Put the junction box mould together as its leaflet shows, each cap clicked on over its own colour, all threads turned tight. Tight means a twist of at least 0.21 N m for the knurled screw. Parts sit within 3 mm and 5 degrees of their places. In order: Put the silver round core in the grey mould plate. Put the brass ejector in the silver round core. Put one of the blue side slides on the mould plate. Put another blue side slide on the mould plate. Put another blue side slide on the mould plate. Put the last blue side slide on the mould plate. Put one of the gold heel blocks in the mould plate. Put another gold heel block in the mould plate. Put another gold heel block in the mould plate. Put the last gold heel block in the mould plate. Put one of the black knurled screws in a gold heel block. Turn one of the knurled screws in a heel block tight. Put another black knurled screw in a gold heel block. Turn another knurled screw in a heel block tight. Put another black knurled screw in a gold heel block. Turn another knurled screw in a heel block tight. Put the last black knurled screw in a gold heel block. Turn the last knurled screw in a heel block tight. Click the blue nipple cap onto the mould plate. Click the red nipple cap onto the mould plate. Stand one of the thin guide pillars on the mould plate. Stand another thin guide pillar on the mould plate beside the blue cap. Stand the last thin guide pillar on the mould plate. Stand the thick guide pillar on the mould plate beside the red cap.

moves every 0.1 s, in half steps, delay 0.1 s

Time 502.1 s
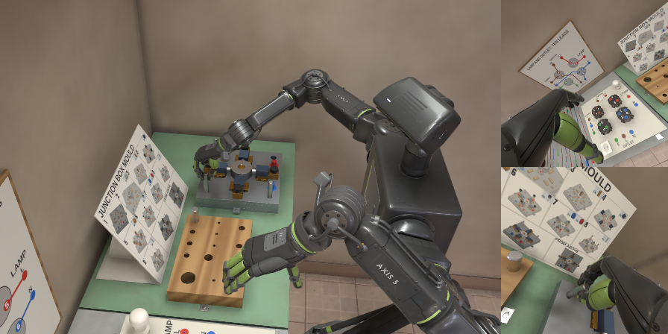C540 R473765560496600500403496525007t514535624i523557625m506557625r490543556l478542550e560697596 L514673386500600501600500492096t515512623i521394624m504394625r487393622l472396602e592666350

R503512501
hold
R503502501
hold
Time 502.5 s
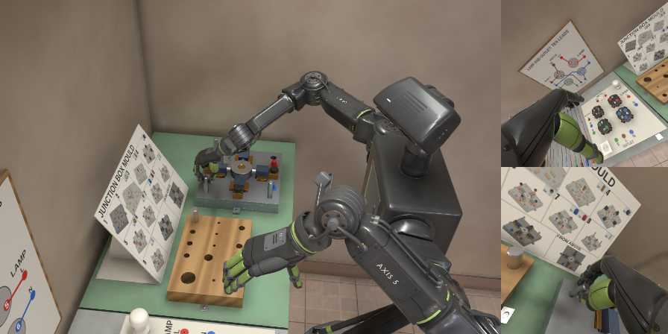C540 R473767560496600500403496525007t514535624i523557625m506557625r490543556l478542550e559698596 L514673386500600501600500492096t515512623i521394624m504394625r487393622l472396602e592666350

hold
Rt500507498i500498499m500495497
R502500499t500501500i500501500m500500501
Rt500498500i500502500m500502500
Rt500496500i500504500m500504500
R503500501t500491499i500510500m500510499r500499502l500499501
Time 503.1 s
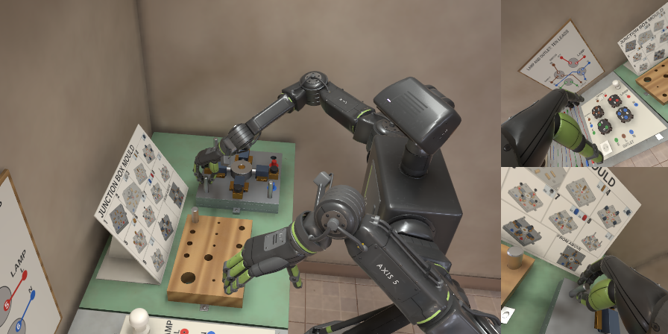C540 R473767560496600500403496525012t514532625i524560625m506559625r490543556l478542550e559698596 L514673386500600501600500492096t515512623i521394624m504394625r487393622l472396602e592666350

R503496501t501491500m500511500r500497503l501498505
R503480501t501495500i500505500m500507500r500498506l500499504
R503462501m500502500r500499504l500500504
R503454501l501499504
